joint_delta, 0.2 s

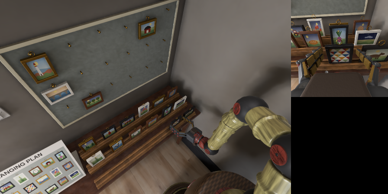R joints 45 27 78 80 -43 -79 -3, 523 -226 86, 97 -1 -26, -2 -100 0, 116. Torso joints 243. Base. Camera 257 293 1037, 49 -39 -78, -62 -79 1

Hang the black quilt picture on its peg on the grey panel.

R493505497493507504504472 B500500500
